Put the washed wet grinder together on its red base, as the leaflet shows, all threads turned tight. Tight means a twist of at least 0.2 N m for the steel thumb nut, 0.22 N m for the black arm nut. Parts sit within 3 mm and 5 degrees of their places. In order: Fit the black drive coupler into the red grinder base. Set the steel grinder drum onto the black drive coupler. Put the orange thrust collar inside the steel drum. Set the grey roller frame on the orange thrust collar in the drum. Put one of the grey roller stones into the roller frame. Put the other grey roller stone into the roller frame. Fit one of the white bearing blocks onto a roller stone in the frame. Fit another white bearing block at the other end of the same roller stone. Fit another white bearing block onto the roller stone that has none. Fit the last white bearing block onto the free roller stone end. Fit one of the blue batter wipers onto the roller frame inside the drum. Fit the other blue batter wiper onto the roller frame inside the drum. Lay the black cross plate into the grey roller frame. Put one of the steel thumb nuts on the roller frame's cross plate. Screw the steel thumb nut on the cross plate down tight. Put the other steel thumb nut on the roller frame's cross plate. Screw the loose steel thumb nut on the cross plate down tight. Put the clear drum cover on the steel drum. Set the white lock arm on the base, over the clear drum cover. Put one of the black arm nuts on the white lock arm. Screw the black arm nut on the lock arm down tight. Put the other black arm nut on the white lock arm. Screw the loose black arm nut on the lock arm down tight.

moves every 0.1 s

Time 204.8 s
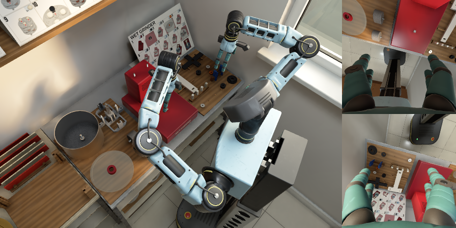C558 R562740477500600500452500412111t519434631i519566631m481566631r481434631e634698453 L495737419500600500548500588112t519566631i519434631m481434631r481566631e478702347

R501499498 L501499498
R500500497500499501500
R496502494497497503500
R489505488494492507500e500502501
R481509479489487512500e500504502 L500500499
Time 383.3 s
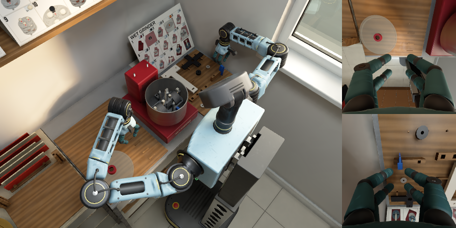C558 R570797529500600500430500429022t519481631i519519631m481519631r481481631e619728472 L451758383500600500569500572031t519524631i519477631m481477631r481523631e438716308

hold
hold
R499499498
R498499497
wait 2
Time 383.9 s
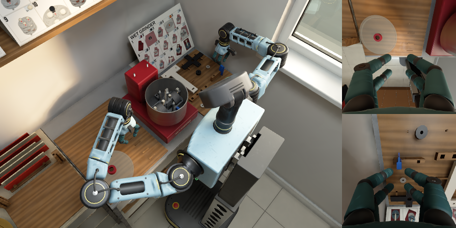C558 R570797529500600500430500429022t519481631i519519631m481519631r481481631e619728472 L451758383500600500569500572031t519524631i519477631m481477631r481523631e438716308

hold
hold
R501507498500499500500
R501515498500498500500i500499500r500502500
R500519498t500504499i500494498m500495499r500507498
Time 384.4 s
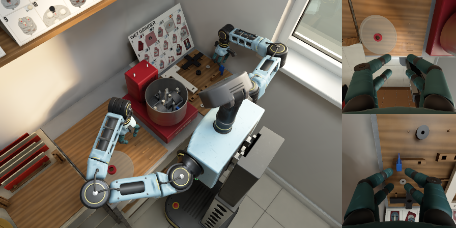C558 R570801529500600500431500428021t519481631i519519631m481519631r481481631e619729472 L451758383500600500569500572031t519524631i519477631m481477631r481523631e438716308

R500518498t499500500i500499500m500501500r500501500
R500512498t500500501m500500501
Rt500499501m500501501
hold
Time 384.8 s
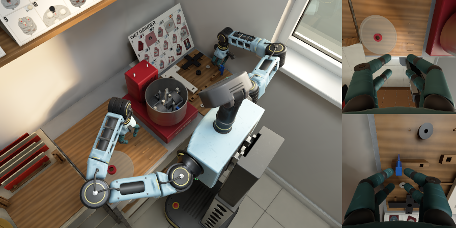C558 R570805529500600500431500427019t519482631i519517631m481518631r481482631e618729473 L451758383500600500569500572031t519524631i519477631m481477631r481523631e438716308

Rt500506500i500496500m500495500r500505500
Ri500495500m500494500
Rt500505500m500494500r500505500
Rt500503499i500497499m500496499r500504499
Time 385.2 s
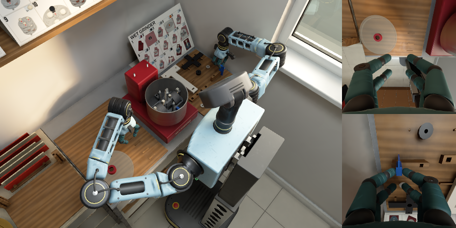C558 R570805529500600500431500427010t519487632i519514631m481513631r481487631e618729473 L451758383500600500569500572031t519524631i519477631m481477631r481523631e438716308

Rt500507497i500491496m500491496r500509496
Rt500508497i500489496m500490496r500510496
Rt500506498i500491497m500493497r500507497
Rt500506498i500491497
Rr500503499
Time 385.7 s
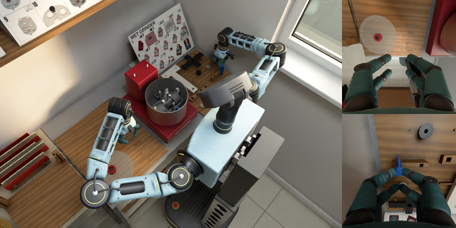C558 R570805529500600500431500427007t519489631i519513631m481507629r481493629e618729473 L451758383500600500569500572031t519524631i519477631m481477631r481523631e438716308

Rt500505498i500492497m500498499r500502499
Rt500504498i500493497
R501491499i500494498m500499500r500501500
R501478499t500504499
R499463498500501500500t500505498i500492497m500498499r500502499
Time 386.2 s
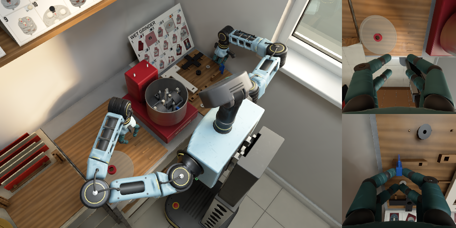C558 R570801529500600500431500428008t519488631i519513631m481507629r481493629e619729472 L451758383500600500569500572031t519524631i519477631m481477631r481523631e438716308

R497453496500503500500m500497499r500503499
R491447491500509500500t500505498
R483445484500518500500i500493497m500498499r500502499
R473448476500528500500
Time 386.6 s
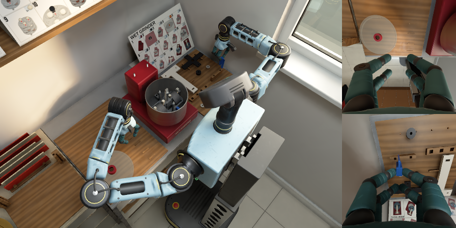C558 R566783526500600501422500437007t519489631i519513631m481507629r481493629e621727471 L451758383500600500569500572031t519524631i519477631m481477631r481523631e438716308

R464455470499536500500
R459461466499542500500
R458465464499544500500
R457466463500544500500
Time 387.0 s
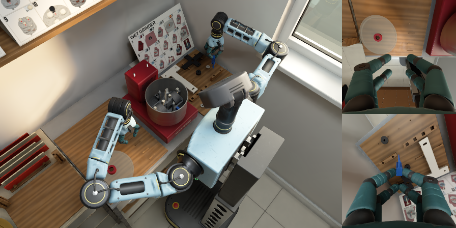C558 R553770515500600501402500480007t519489631i519513630m481507629r481493629e617727473 L451758383500600500569500572031t519524631i519477631m481477631r481523631e438716308

R457467462500544501500i500491497r500503499
R457466462500544501500
R457466463499545501500
R457467463499545501500e464493517
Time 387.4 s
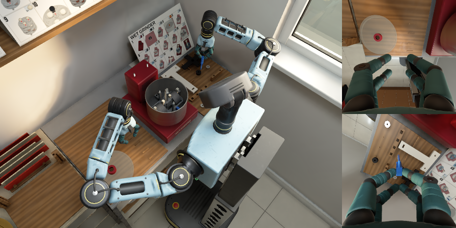C558 R538759503500600501405500532007t519489631i519512631m481507629r481494629e609726478 L451758383500600500569500572031t519524631i519477631m481477631r481523631e438716308

R457467463499545501500e461490516
R458467463499544501500e458489515
R458468463500544501500e455489513
R458472463500544501500i500492497r500502499e455487510
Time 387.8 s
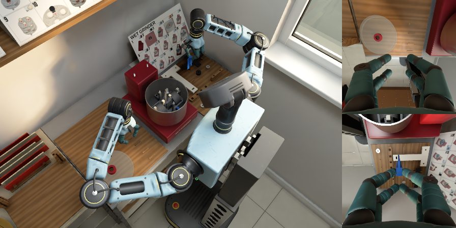C558 R525749492500600501429499571007t519489631i519512631m481507629r481494629e596723484 L451758383500600500569500572031t519524631i519477631m481477631r481523631e438716308

R458478463500544501500e455484507
R459484463500544501500e460475502
R459491463500544501500e462473499
R459495464500544501500
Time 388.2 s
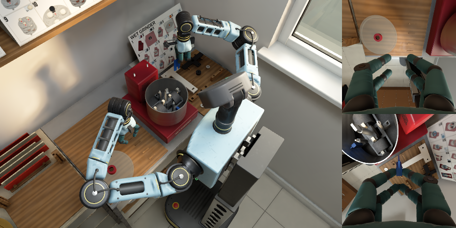C558 R509743479501600502480498598007t519489631i519513631m481507629r481493629e581716485 L451758383500600500569500572031t519524631i519477631m481477631r481523631e438716308

R459498464500544501500
R458499464500544502500
R458500464500544502500
R458502464500544502500
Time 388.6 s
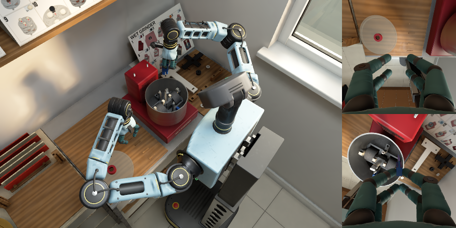C558 R494742467501600502531498595007t519489631i519513631m481507629r481493629e567711483 L451758383500600500569500572031t519524631i519477631m481477631r481523631e438716308

R459506464500543502500
R465515469500537502500e465494488
R476527478500527501500
R487535488500516501500
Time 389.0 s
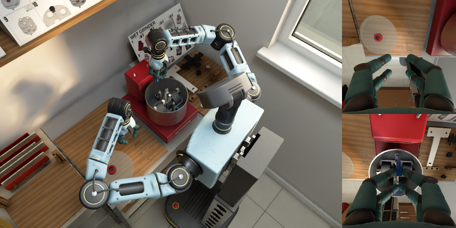C558 R483747457501600502564498576007t519489631i519513631m481507629r481493629e554708479 L451758382500600500569500572031t519524631i519477631m481477631r481523631e438716308

R495537495
R500529499
R501516500
hold
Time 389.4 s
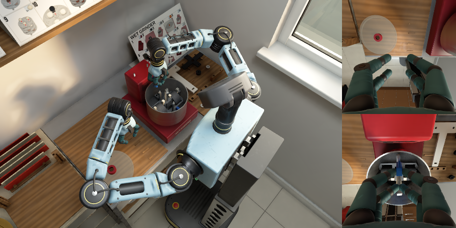C558 R482757456501600502569498572007t519489631i519513631m481507629r481493629e553712480 L451758383500600500569500572031t519524631i519477631m481477631r481523631e438716308

R501501499
hold
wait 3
R502500500
R502500501
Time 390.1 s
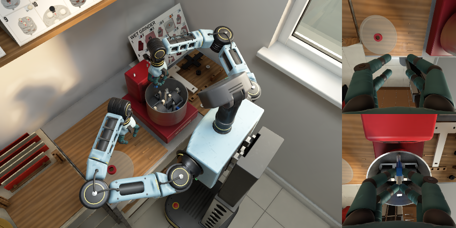C558 R482757456501600502569498572007t519489631i519513631m481507629r481493629e554713480 L451758382500600500569500572031t519524631i519477631m481477631r481523631e438716308

hold
hold
hold
R501511499
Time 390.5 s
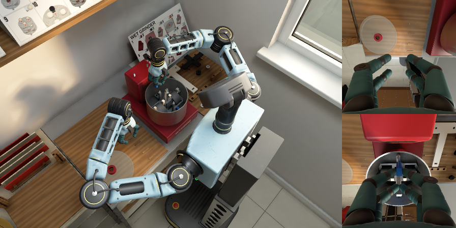C558 R482758457501600502569498572007t519489631i519513631m481507629r481493629e554713480 L451758382500600500569500572031t519524631i519477631m481477631r481523631e438716308

R501523499501500501500
R500534500501501501500t500504499
R500536501
R500531500501501501500
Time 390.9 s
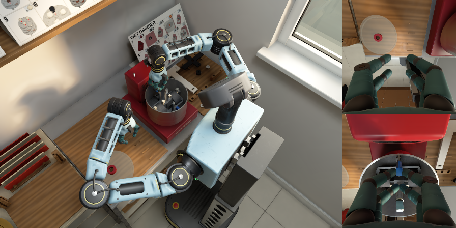C558 R482769457500600503570498572008t519488631i519512631m481507629r481493629e554717481 L451758382500600500569500572031t519524631i519477631m481477631r481523631e438716308

R501525500m500499499r500501499
R501518499t500504499i500493498m500499500
R502513500t500503499i500494498r500500501e499502500
R502510499
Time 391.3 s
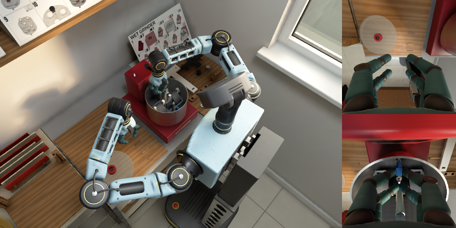C558 R482775457500600503570498572008t519488631i519512631m481507629r481493629e554720482 L451758382500600500569500572031t519524631i519477631m481477631r481523631e438716308

R501508500m500501500
R501507499t500503499i500496498r500499500
R501506499t500502499i500497499m500502501r500498500
R501504499i500498499m500502501
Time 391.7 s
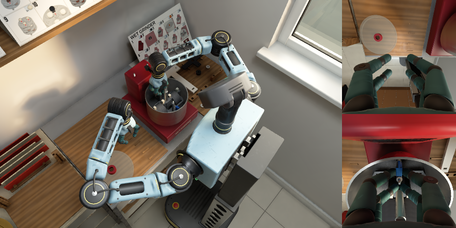C558 R482777457499600503570498572008t519488631i519513631m481509630r481492630e554720482 L451758382500600500569500572031t519524631i519477631m481477631r481523631e438716308

R501502500
Rt500503499i500495498m500499499r500501499
Rt500504498i500492497m500496498r500504498
Rt500505498i500491497m500495498r500505498
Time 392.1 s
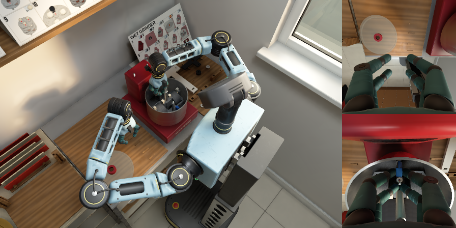C558 R482778457499600503570498572008t519488631i519512630m481508629r481493629e554720482 L451758382500600500569500572031t519524631i519477631m481477631r481523631e438716308

Rt500506498i500490496m500495498r500505498
R501502500t500507498i500488496m500494498r500506498
R501506500
R502510500i500489496
R502513499t500506498i500491496m500496498r500504498
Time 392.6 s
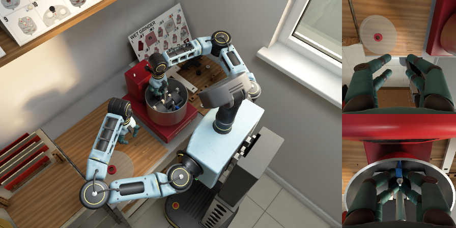C558 R481778457499600504570498572007t519488631i519512630m481506629r481494629e554721482 L451758382500600500569500572031t519524631i519477631m481477631r481523631e438716308

R502511500t500505498i500492497m500497499r500502499
Ri500494497m500499499r500501499
R501503500t500504499i500494498r500501500
Ri500495498r500501500
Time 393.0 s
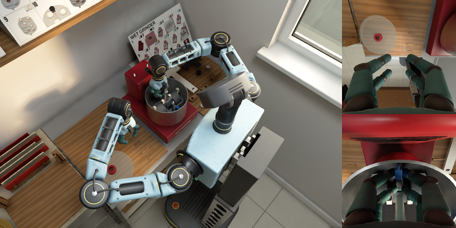C558 R482782457499600503570498572007t519488631i519512630m481507629r481493629e554722482 L451758382500600500569500572031t519524631i519477631m481477631r481523631e438716308

Ri500494498r500502499
Rt500504498
R501498499t500503499m500499500r500501500
R501490499i500496499
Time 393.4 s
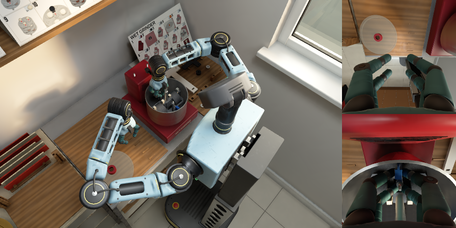C558 R482782457499600503570498572006t519489631i519511630m481507629r481493629e554722482 L451758382500600500569500572031t519524631i519477631m481477631r481523631e438716308

R501480500t500503499i500495499r500501500
R501471500
R501467500t500502499i500496499m500501500r500499500
R501465499m500501500
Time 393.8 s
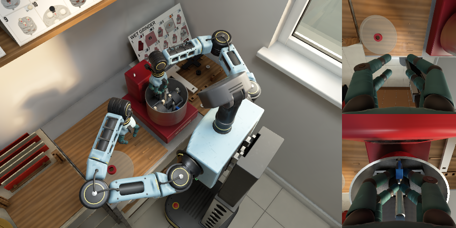C558 R482774457499600503570498571008t519488631i519513631m481508629r481493629e554719482 L451758382500600500569500572031t519524631i519477631m481477631r481523631e438716308

R501466499i500496498
R501468500i500495498
R501472500t500504499i500494498m500498500r500501500e499487497
R501481500t500505498i500493497m500497499r500503499
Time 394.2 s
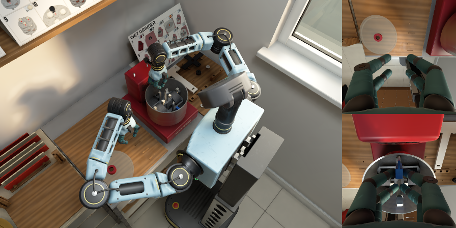C558 R482763457499600503570498572008t519488631i519513631m481508629r481492629e554715481 L451758382500600500569500572031t519524631i519477631m481477631r481523631e438716308

hold
hold
Rt500504499
Ri500493498
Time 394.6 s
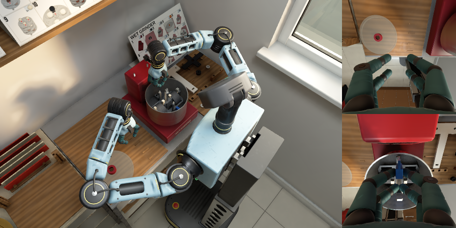C558 R482760457499600503570498572007t519489631i519512631m481507629r481493629e554713481 L451758382500600500569500572031t519524631i519477631m481477631r481523631e438716308

hold
R502506499500499501500i500494498m500499500r500501500
R502517499501499502500t500503499i500495498m500501500r500499500
R502529500501498502500
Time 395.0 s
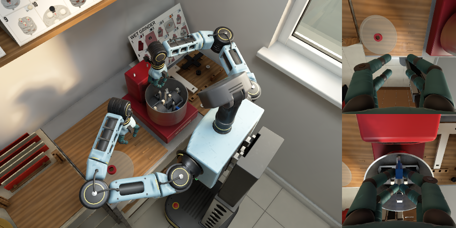C558 R482762457499600503569498572008t519488631i519512631m481507629r481493629e554714481 L451758382500600500569500572031t519524631i519477631m481477631r481523631e438716308

R502536500502498503500t500502499i500496498m500502500r500499500
R502535500i500496499m500501501r500499501
R502529499501499502500t500503499
R501521500t500505498i500493497m500498499r500502499
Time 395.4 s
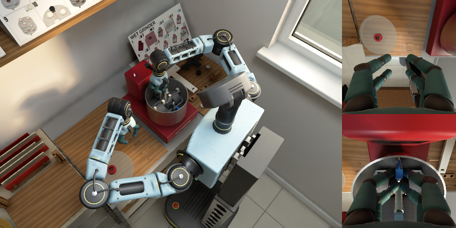C558 R482774457496600505568499573008t519488631i519513631m481509630r481491630e555719482 L451758383500600500569500572031t519524631i519477631m481477631r481523631e438716308

R502516500500499501500m500497499
R501512500t500504499i500494498m500498499r500502499
R501509499
R501508499i500493498
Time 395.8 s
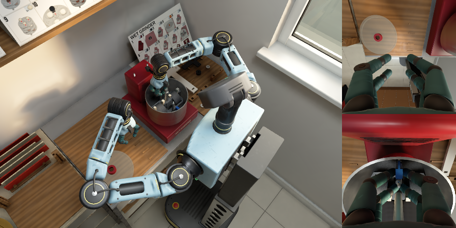C558 R482779457495600505567499574008t519488631i519513631m481507629r481493629e556722483 L451758382500600500569500572031t519524631i519477631m481477631r481523631e438716308

R501507500i500494498
R501505500t500503499i500495498m500501500r500500501
R501503500r500499500
Rt500502500i500497499m500502501r500498501
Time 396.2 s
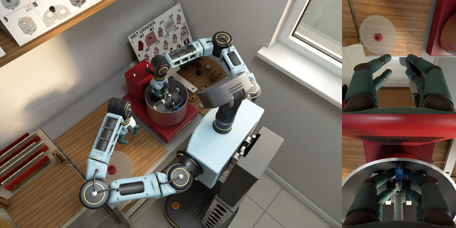C558 R482781457495600505567500574008t519488631i519513631m481508629r481492630e556723483 L451758382500600500569500572031t519524631i519477631m481477631r481523631e438716308

hold
Rt500502499i500498499m500502501
Rr500498501
hold
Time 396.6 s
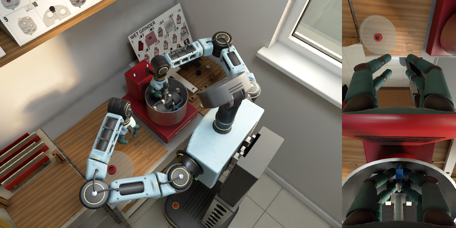C558 R482781457495600505567500574009t519488631i519513631m481510630r481491630e556723483 L451758382500600500569500572031t519524631i519477631m481477631r481523631e438716308

R501503500m500501500e498497499
R501507500e498498499
R501510499i500496499m500499500r500501499e499503500
R501510499i500495499r500502499e499504500
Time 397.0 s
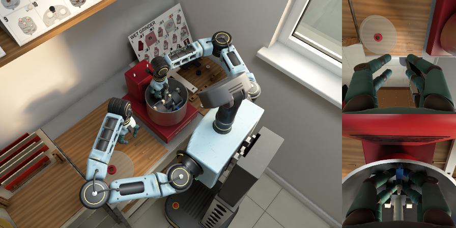C558 R482783457495600505567499574009t519488631i519514631m481510630r481490631e555722483 L451758382500600500569500572031t519524631i519477631m481477631r481523631e438716308

R502507499t500503499i500494498m500498499e499504500
hold
R501501500i500496498
Ri500496499
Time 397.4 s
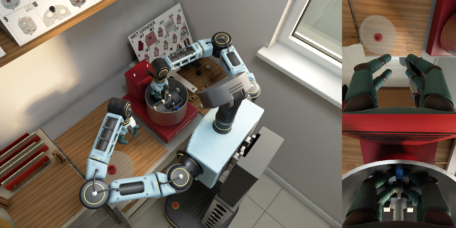C558 R482785457495600505567499574008t519488631i519513631m481508629r481491630e555723483 L451758382500600500569500572031t519524631i519477631m481477631r481523631e438716308

hold
hold
Rt500501500i500497499
Rt500499500i500500499
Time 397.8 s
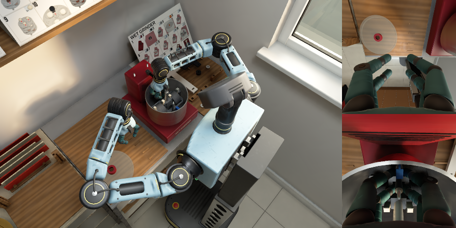C558 R482785457495600505567499574009t519488631i519513631m481508629r481491630e555723483 L451758382500600500569500572031t519524631i519477631m481477631r481523631e438716308

Rt500498500i500502500m500502500r500498500
Rt500496500i500504500m500505500r500495500
Rt500494500i500507500m500508501r500491501
Ri500504500m500507501
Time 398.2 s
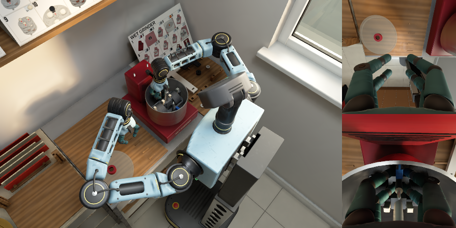C558 R482785457495600505567499574014t519485631i519516631m481511629r481488630e555723483 L451758382500600500569500572031t519524631i519477631m481477631r481523631e438716308

Rm500506501r500494501
Rm500504501
hold
hold
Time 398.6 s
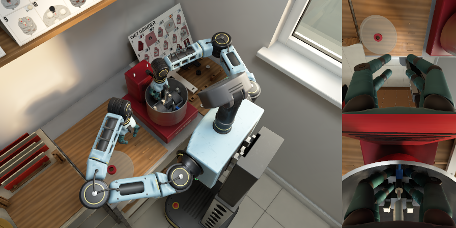C558 R482785457495600505567499574022t519481631i519519631m481518631r481482631e555723483 L451758382500600500569500572031t519524631i519477631m481477631r481523631e438716308

R501485499
R501469500
R502449501
R504440505500497500500t500498500i500502500m500503500r500498500
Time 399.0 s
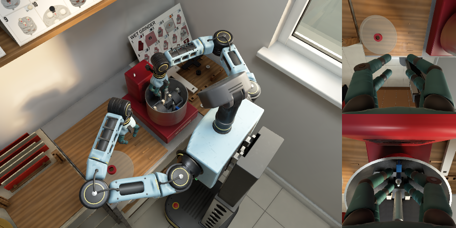C558 R482774457495600505567500574022t519481631i519519631m481519631r481481631e556720483 L451758382500600500569500572031t519524631i519477631m481477631r481523631e438716308

R513446522501488499500
R522461542501477498500t500496500i500504500m500504500r500496500e527488505
R531479560500468497500
R535492569500464496500t500497500i500504500m500504500r500496500
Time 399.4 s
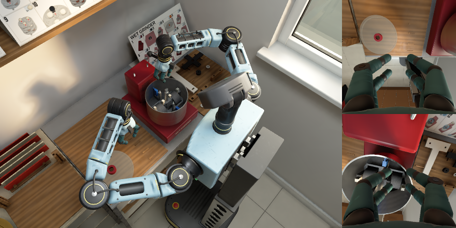C558 R489762471495600504545498589029t519477631i519523631m481522631r481478631e564716484 L451758382500600500569500572031t519524631i519477631m481477631r481523631e438716308

R536504571500462497500
R536514569501462497500t500498500i500503500m500503500r500497500
R534527565501464497500
R531538561501467497500t500498500i500502500m500502500r500498500e524513501
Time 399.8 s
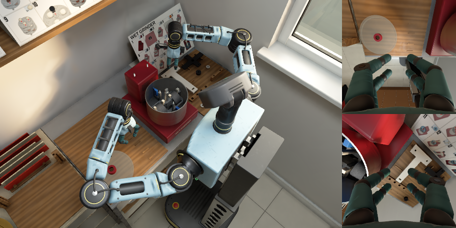C558 R499766492497600502508498600034t519475631i519525631m481525631r481475631e577720486 L451758383500600500569500572031t519524631i519477631m481477631r481523631e438716308

R530547558501469498500
R529550556501470498500t500498500m500502500r500498500
R529552555500470498500i500501500m500501500
R528552555500470499500t500498500i500502500m500502500r500498500
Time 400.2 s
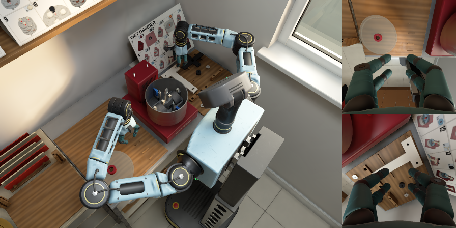C558 R509782512499600501472499596037t519473632i519527631m481527631r481473631e582726486 L451758383500600500569500572031t519524631i519477631m481477631r481523631e438716308

R528552555500470499500m500501500
R528552554501470499500i500502500m500502500r500498500
R527550552501472499500m500501500
R525547546501474499500
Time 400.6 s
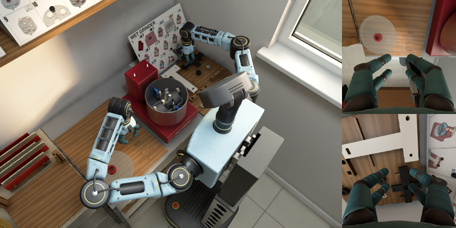C558 R519801533500600499438501578041t519472632i519529631m481529631r481471631e580732486 L451758383500600500569500572031t519524631i519477631m481477631r481523631e438716308

R518542533501482500500
R511536519502489500500
R505523507
R502511501
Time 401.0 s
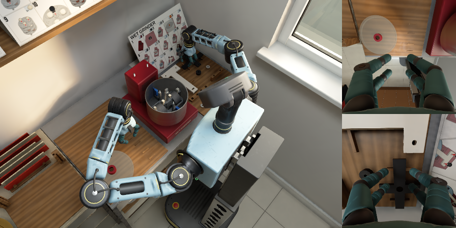C558 R523813540500600499428501569041t519472632i519529631m481529631r481471631e574738486 L451758383500600500569500572031t519524631i519477631m481477631r481523631e438716308

R500503499
hold
hold
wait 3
R500498498
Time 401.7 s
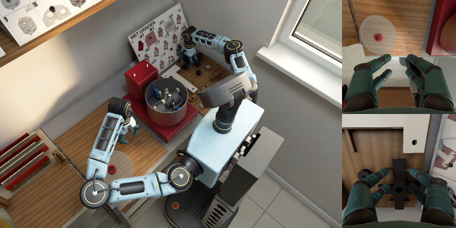C558 R523813540500600500428500569041t519472632i519529631m481529631r481471631e574738486 L451758383500600500569500572031t519524631i519477631m481477631r481523631e438716308

hold
hold
R500499498
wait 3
R500507498r500501500e493500500
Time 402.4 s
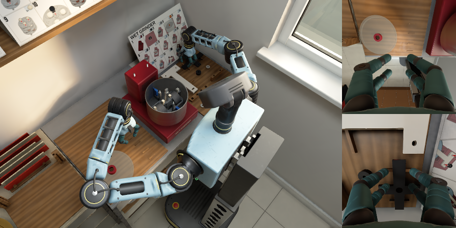C558 R522813540500600500428500569041t519472632i519529631m481529631r481471631e574738486 L451758383500600500569500572031t519524631i519477631m481477631r481523631e438716308

R500515498t500502500i500498500m500499500r500502500
R500520498t500501500i500499500
R501519499r500501500
R501512499
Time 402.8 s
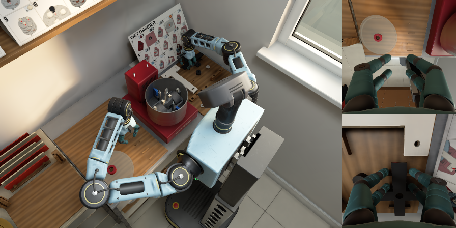C558 R522819539500600500428500569039t519473632i519528631m481528631r481472631e571739485 L451758383500600500569500572031t519524631i519477631m481477631r481523631e438716308

hold
R501501499
Rt500506500i500495500m500495500r500506500
hold
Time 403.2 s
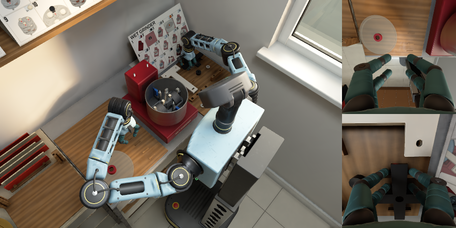C558 R522820539500600500428500569037t519474632i519527631m481527631r481473631e571740485 L451758383500600500569500572031t519524631i519477631m481477631r481523631e438716308

Ri500495500m500495500r500506500
Rt500503499i500497499r500503499
Rt500506498i500491498m500492498r500508498
Rt500510497i500486496m500487496r500513496
Rt500509497
Rt500508498i500488497m500489497
Rt500506498i500490497m500490497r500510497
